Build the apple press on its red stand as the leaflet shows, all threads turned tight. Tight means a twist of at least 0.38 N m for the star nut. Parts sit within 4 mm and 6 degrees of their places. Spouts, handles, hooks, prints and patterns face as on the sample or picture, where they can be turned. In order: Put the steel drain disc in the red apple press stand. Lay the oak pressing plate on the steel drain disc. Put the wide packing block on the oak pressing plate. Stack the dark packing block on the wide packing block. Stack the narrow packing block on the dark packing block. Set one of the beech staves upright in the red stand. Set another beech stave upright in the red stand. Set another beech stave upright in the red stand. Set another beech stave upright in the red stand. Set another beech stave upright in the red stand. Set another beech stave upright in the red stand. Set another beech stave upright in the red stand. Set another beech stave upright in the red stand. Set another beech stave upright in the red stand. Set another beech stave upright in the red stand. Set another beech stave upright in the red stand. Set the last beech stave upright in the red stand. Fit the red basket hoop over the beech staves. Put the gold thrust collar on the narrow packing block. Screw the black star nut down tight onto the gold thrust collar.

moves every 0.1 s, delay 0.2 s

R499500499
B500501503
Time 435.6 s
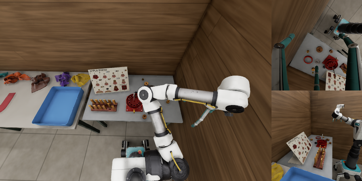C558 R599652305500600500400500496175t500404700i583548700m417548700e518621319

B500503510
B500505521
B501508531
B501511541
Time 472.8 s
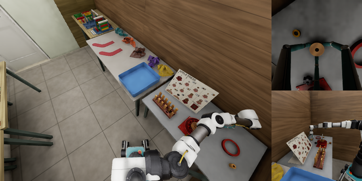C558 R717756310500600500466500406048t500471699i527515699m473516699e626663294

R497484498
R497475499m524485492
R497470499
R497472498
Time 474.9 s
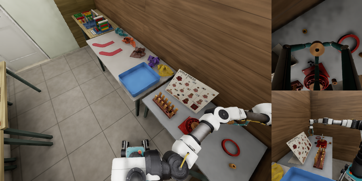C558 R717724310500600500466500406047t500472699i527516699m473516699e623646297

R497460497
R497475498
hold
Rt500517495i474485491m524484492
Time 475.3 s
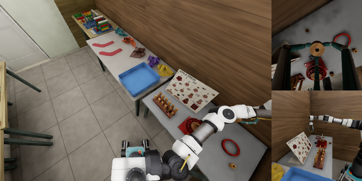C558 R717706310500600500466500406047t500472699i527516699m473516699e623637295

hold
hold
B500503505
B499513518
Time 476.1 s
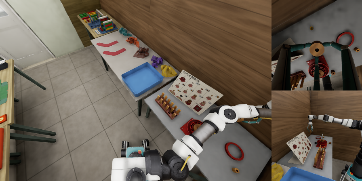C558 R713705310499600500466500406047t500471698i526516699m473515699e617635295

R494500495 B498537550
B499525536
B499510517
hold
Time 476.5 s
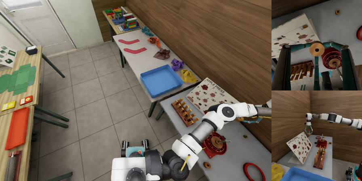C558 R717701310501600500466500406047t500472698i526516699m473516699e624635296

R509508497
R505503501
hold
hold
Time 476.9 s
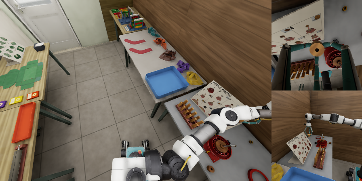C558 R718705309500600500466500406047t500472698i526516699m473516699e627637292

hold
hold
hold
hold
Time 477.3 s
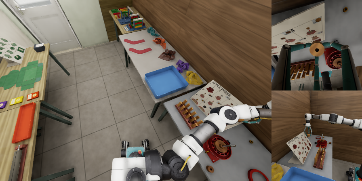C558 R716703310500600500466500406047t500472698i526516699m473516699e623636294

Rt500517496i475485492
hold
hold
R491497490500507500500
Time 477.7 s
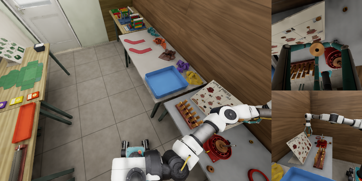C558 R717703310500600500466500406047t500472698i526516699m473516699e624636294

R485494481500514500500
R479492473500520499500
R476490469500522499500
R475491468500524500500
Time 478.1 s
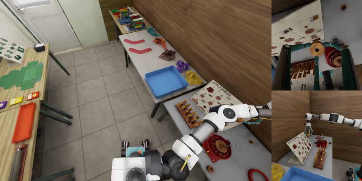C558 R714702307500600500457500410047t500472698i526515699m473516699e619634299

R475491467500524500500
R476491468500525501500
R476491468499525500500
R476491468499525501500
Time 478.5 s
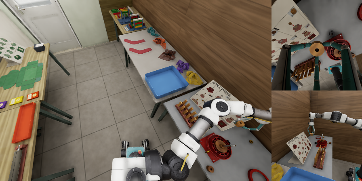C558 R708700298501600501437501422047t500472698i526515699m473516699e613631304

R476491468500524500500
R476491468500524500500
R476491468500524500500
R476492467500525501500
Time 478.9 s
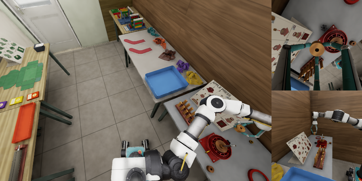C558 R699696286501600500415501447047t500472698i526515699m473516699e607629308

R476492467500525501500
R476492467500525501500
R476492467499524500500
R475493467499524500500
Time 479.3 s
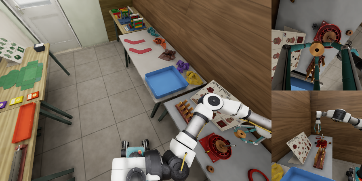C558 R692693275501600501404501473047t500472698i526515699m473516699e605628310

R475494467500523500500
R478498471500518501500
R482502476500511501500e504506499
R489507485
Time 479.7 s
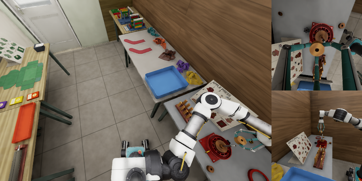C558 R685691266501600500400501497047t500472698i526515699m473516699e603628311

R494509492
hold
R499504498
hold
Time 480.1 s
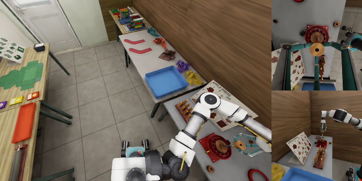C558 R681693260500600500400500507047t500472698i526515699m473516699e604630311

hold
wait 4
R499500499
hold
hold
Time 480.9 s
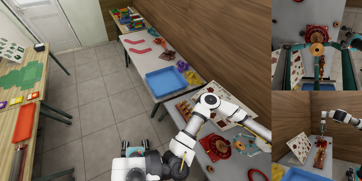C558 R681693260500600500400500507047t500472698i526515699m473516699e604630311

R500502499
R500504498
R500506498
R499506498
R499507498t500516496m526486491
R499507499
